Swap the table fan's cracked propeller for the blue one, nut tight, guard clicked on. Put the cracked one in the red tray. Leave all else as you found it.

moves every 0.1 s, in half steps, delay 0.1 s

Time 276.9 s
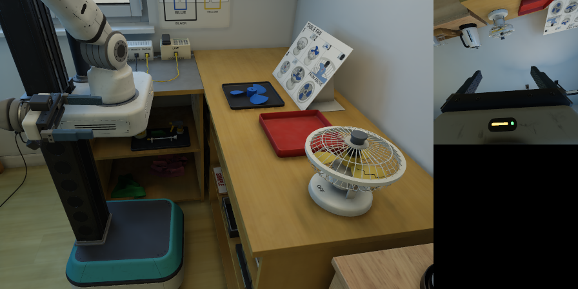C536 R437587394599507511490488599110e394500428

hold
B503500494
B510500479
B519499458
B526499441
R499500499 B529500431
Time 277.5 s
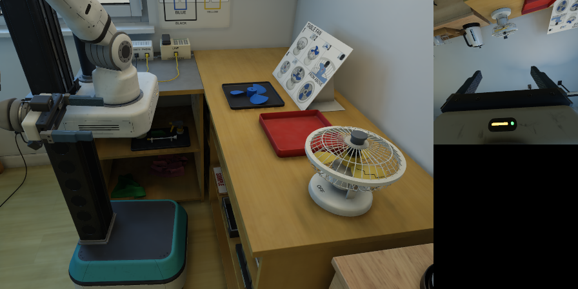C536 R438587392600507505496488599110e397500428

R497500500 B527501429
B520501436
B510502451
hold
hold
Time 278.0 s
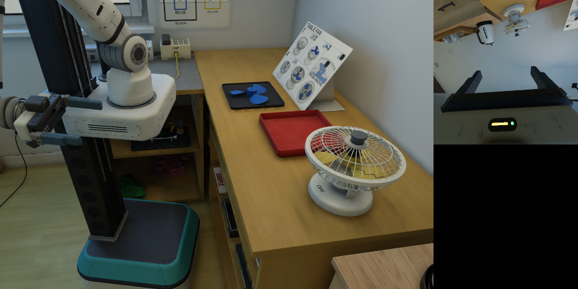C536 R434587388599507492509488599110e399500430

R501500499
hold
R504500502
R503500500
hold
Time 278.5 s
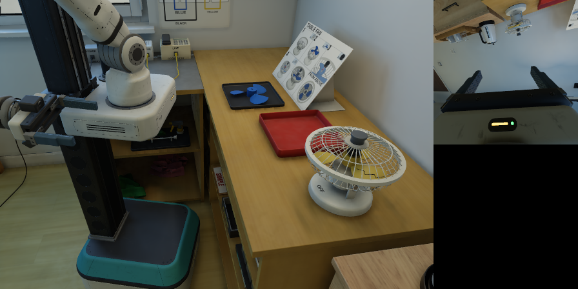C536 R433587388599507491510488599110e398500430

hold
B500500500
R500508500e500508500
R500522500e500522500
R500538500e499538499
R500548500e497546494
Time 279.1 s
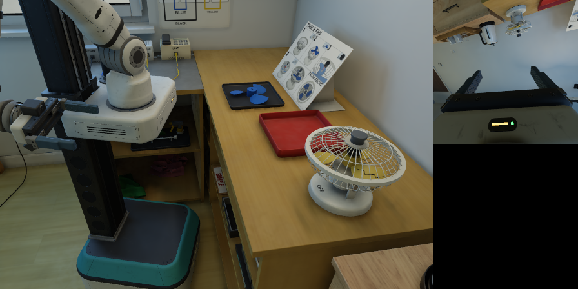C536 R433591388599507490510488599110e398505429

R500550500e497546494
R500546500e499544499
R500542500e500542500
R501534501e504536504
R500520500e505526509
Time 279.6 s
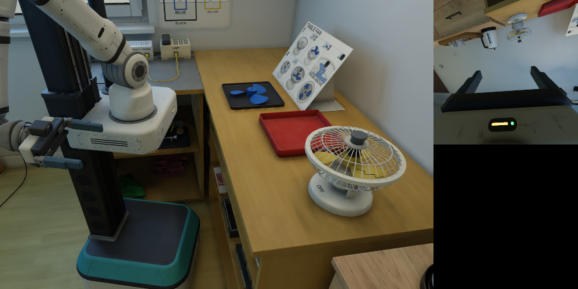C536 R433603388599507490510488599110e397516429

hold
hold
hold
hold
R504500502499498501460
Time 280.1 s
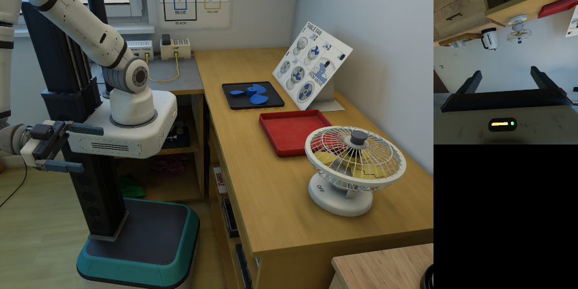C536 R433604388599507490510488599110e398518430

R525498507495488507460
R548494513491478514460
R576490520484464521464
R594488528479456525500
R602488528475450529500
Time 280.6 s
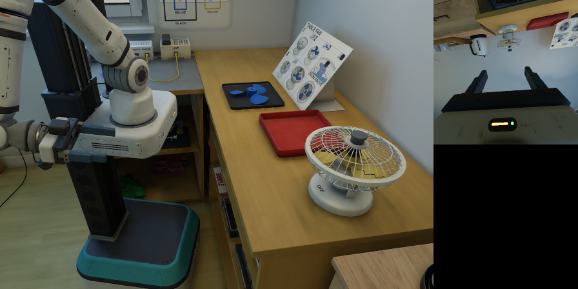C536 R448602392597521513487499599074e411512432

R602488528472450529500
R599488528469450526500
R598486526469450523500
R598486524468450521500
R598486521467450520500
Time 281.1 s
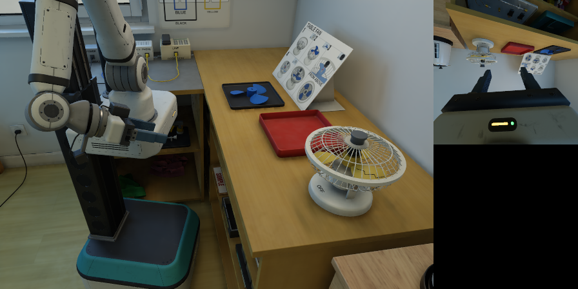C536 R475599399574551544442516580065e431505441

R597486519464450517500
R597486519464450514500
R596486518463450513500
R597486514463450510500
R597484514460450507500
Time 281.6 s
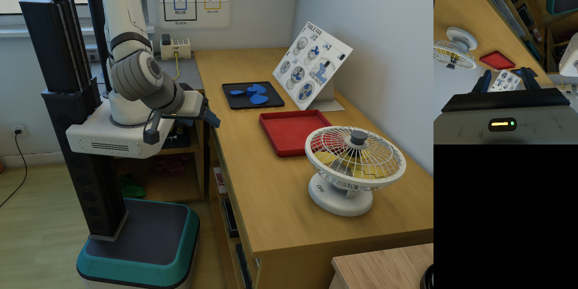C536 R501595404542576550410526536065e445503449

R599484512462450506500
R599484512462450503500
R600484511460452501500
R602484510460452498500
R602482510459450497500
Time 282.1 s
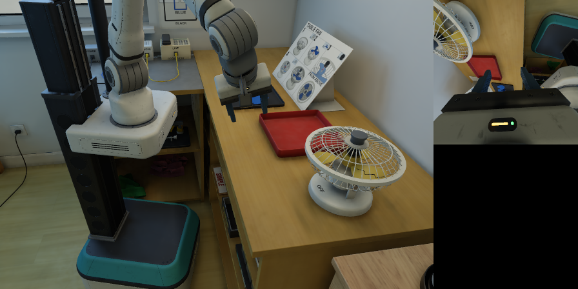C536 R528591408520593532405527482065e458504453

R603482508459450494500
R604480510461452493500
R604480510461452490500
R609480508462450489500
R610480510461450487500
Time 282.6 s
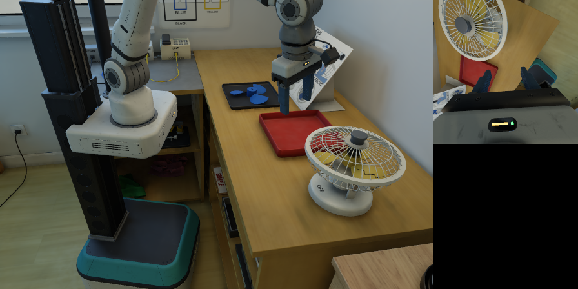C536 R556585410518598505427516434065e470507457

R609480511462452486500
R599480509467456485500
R588482506472462485500
R564500498482476489500
R541516492492490494500
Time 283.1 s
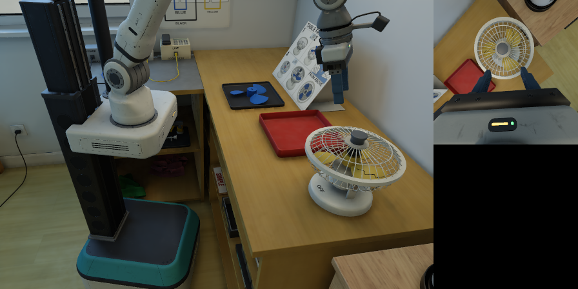C536 R581582413531594486457501410065e480511459

R527528488497498497500
R520526489
R512516495
hold
hold
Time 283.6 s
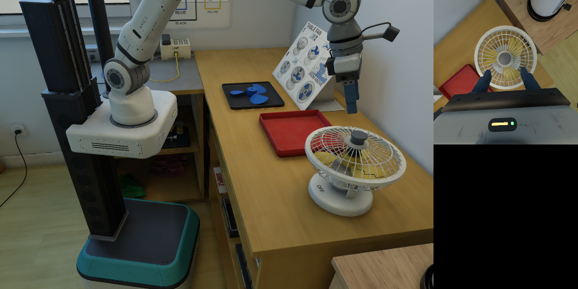C536 R586587411532594485458500409065e484514458

R499500501
R500504500500500500493
R507516496
R517532492501500501500
R527548488
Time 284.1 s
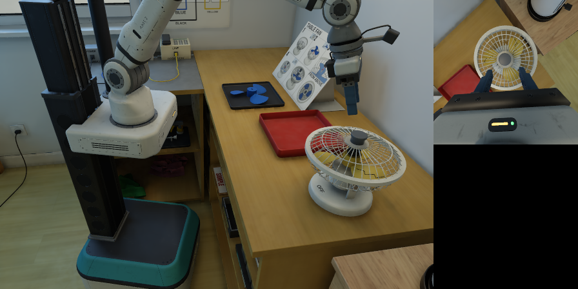C536 R587590410531594486458500409058e486516456

R529556487500500503500
R523554490500500503500
R519546494
R514538495
R510534496
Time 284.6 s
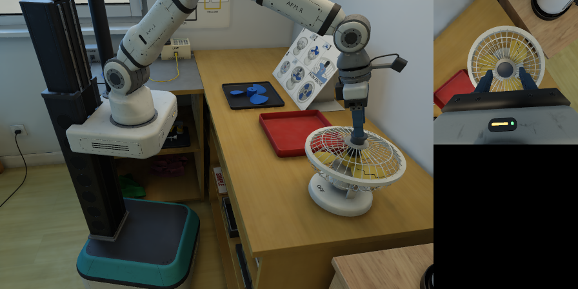C536 R594603408530594486458500409058e494524453

R507532496
R506528497501500501500
R503516497
hold
hold
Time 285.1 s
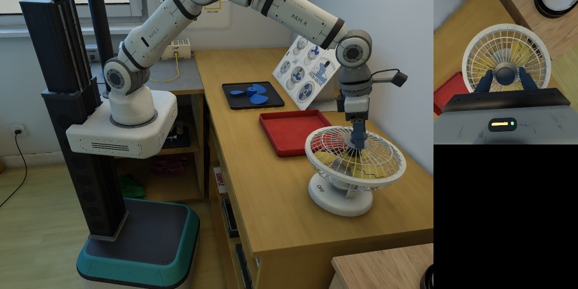C536 R595609407529595486458500409058e497526452

R499500501500500500460
R500500500500498500460
R500500500500498500460
R500498500500500500460
R500500500500502500460
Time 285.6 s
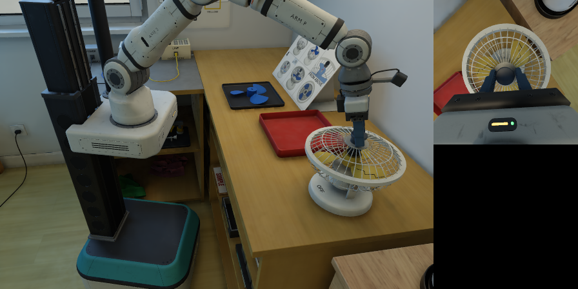C536 R595609407529595487459500409039e497526452

R499500499500502500490
R499500499500502500490
R499500499500502500490
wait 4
R499492499
R499482499
R499474499
R499466499
R497474500499500499500
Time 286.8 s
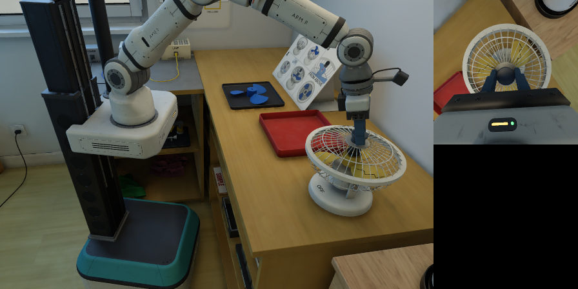C536 R595606407529595487458500409039e496525452

R501482499
R500488500
hold
hold
hold
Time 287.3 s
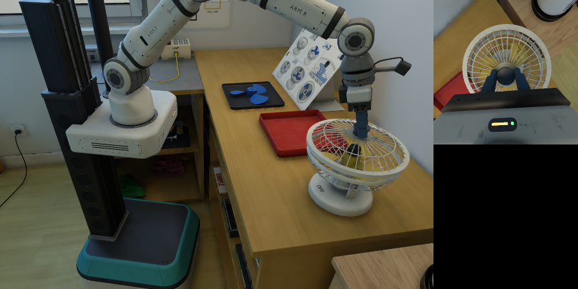C536 R595603407530595486458500409039e495525452

R494476503
R486458505
R454458515500502500500
R424474524
R404486529500502500500
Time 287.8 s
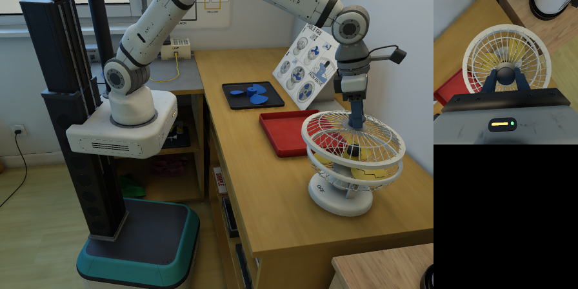C536 R586596410530594486457500410039e487517456

R400494530
R400500533501504501500
R400500533
R398498531
R400498530501502501500
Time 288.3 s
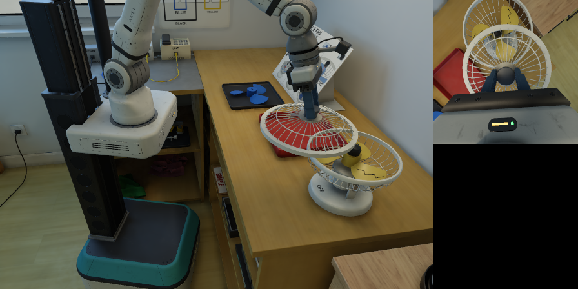C536 R559595418529594485455500410039e465504465

R401500532500504500500
R404504532
R414520528501502501500
R431540520501502501500
R457560513
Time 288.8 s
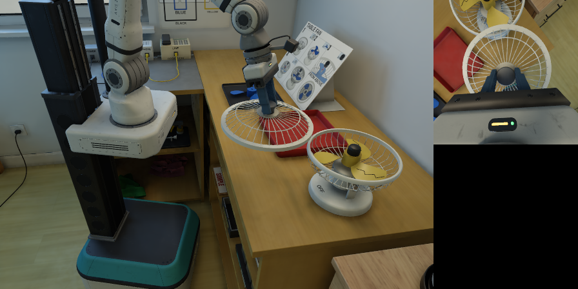C536 R536600425529594485453500412039e448498473

R480570508
R493576504500502500500
R497578500
R500576500
R500576500
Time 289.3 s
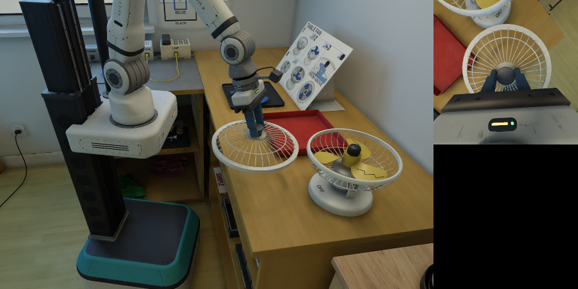C536 R533620426529594484452500412039e457501468

R500576500
R500574500
R499570501500502500500
R499562501
R499544501
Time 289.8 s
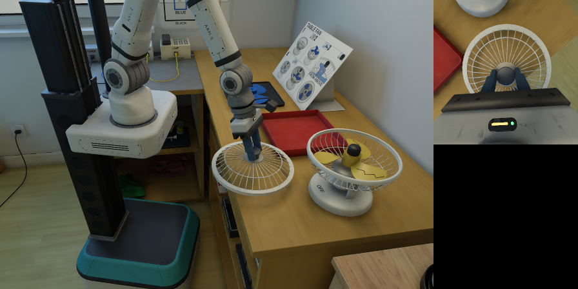C536 R533640426529594484451500413039e471507460

R499530501
R500522500
R500518500
hold
R497502500
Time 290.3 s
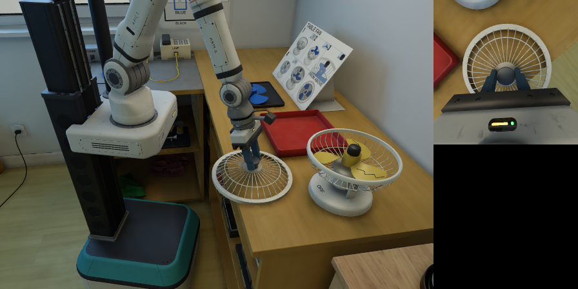C536 R533646426529594484451500413039e475510458

hold
hold
R500500500
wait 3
R500498500
hold
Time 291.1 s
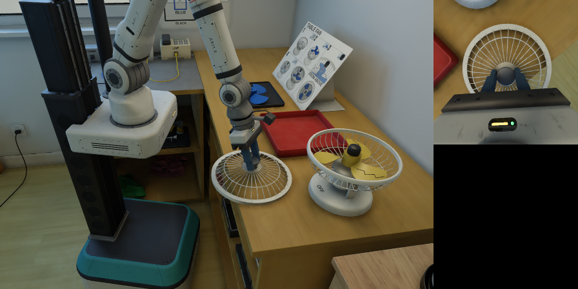C536 R533646426529594484451500413039e475510457

hold
hold
R500500500500500500519
hold
hold
hold
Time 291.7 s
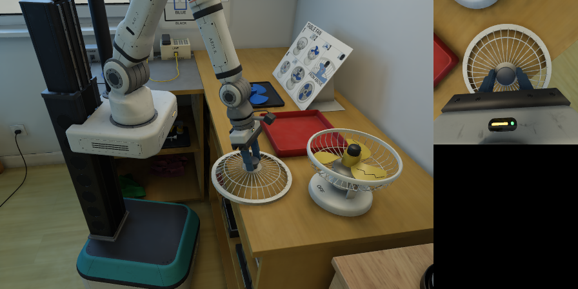C536 R533646426529594484452500413056e475510457

hold
R500486500501502501500
R500466500501508501500
R500440503503514500500
R499416501504518502500
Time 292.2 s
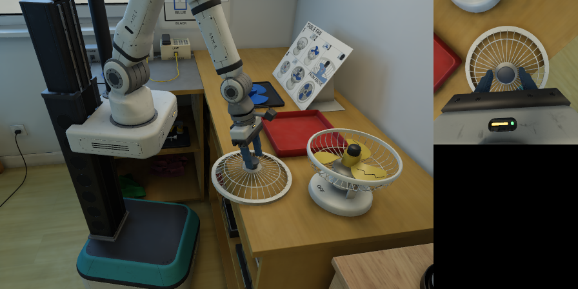C536 R533639426527595484447501415058e470506461

R500402500504522502500
R500398500504522502500
R506398497506526503500
R513398493508530503488
R533408489508536503500
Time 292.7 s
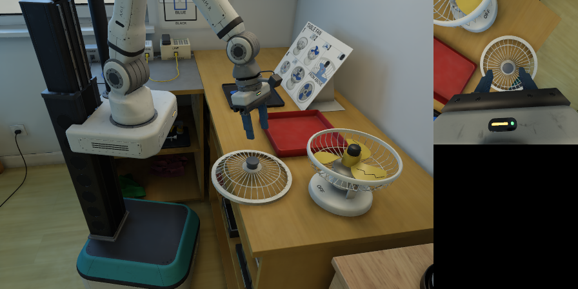C536 R534612426522596483429504430058e455500470

R553422484511544503500
R573444479513550505500
R589466475513552505500
R596484474511550503500
R597496473511550503500
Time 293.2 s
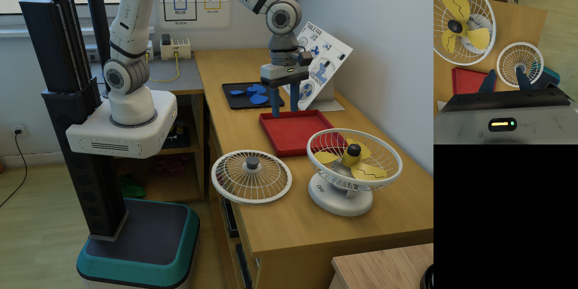C536 R554598420511598487405506468046e469505464

R597500473511548503500
R600502473510548502500
R600500473510548502500
R597500473510548502500
R594500472510548502500
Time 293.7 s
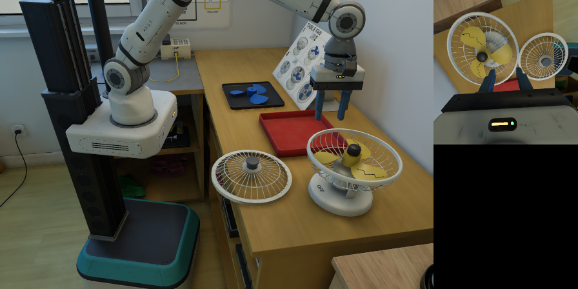C536 R580598413503600494401504513046e494523454

R589500475508544503500
R572510480507536502500
R543532487506524500500
R515544489503514500500
R499542487501506499500
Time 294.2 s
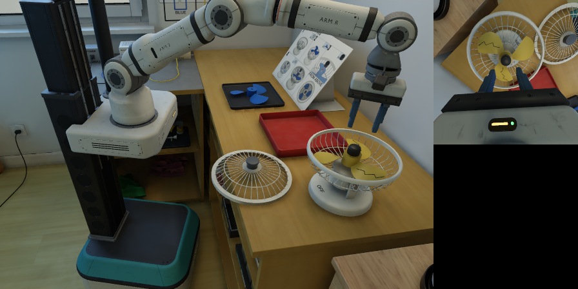C536 R595604409499600500409499541046e510545447

R495530488
hold
R500500500
hold
hold
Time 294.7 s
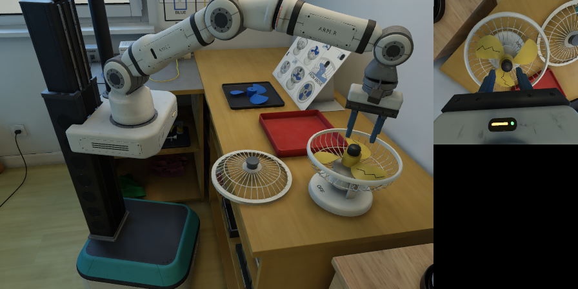C536 R594608407500600500409500542046e510545446

R499518501
R497534503
R497540503
R499534501
R500530500
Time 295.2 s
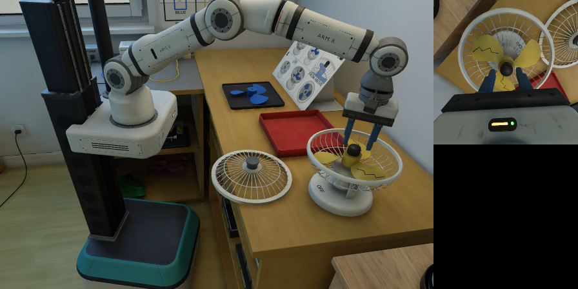C536 R594616408500600500409500542046e510545446

R500528500
R500516500
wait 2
R500500500500500500460
R500500500500500500460
R499500501500500500460
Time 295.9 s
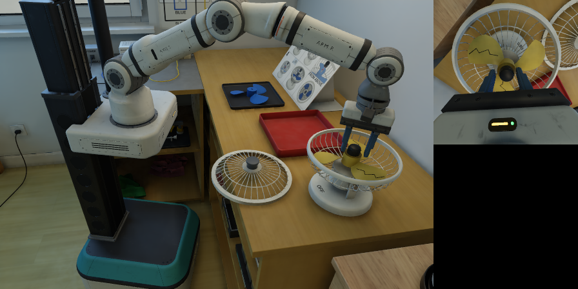C536 R594620408500600500409500542046e511546446

hold
R500500500500500500464
hold
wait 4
R501498499
R501498499499492499500
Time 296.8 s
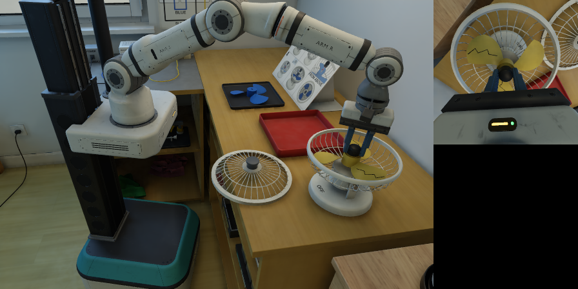C536 R594620408500600500409500542029e510546446

R501498499500458500500
R501498499500420500500
R501498499500400500500
R501498499500394500500
R501498499500394500500
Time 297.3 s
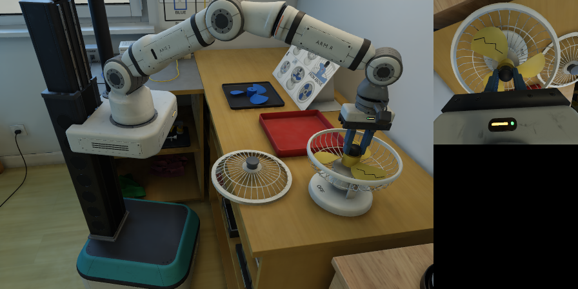C536 R594620408500600500401500486030e510545446

R501498499500396500500
R501498499501396501500
R501498499501396501500
R501498499500396500500
R501498499500396500500
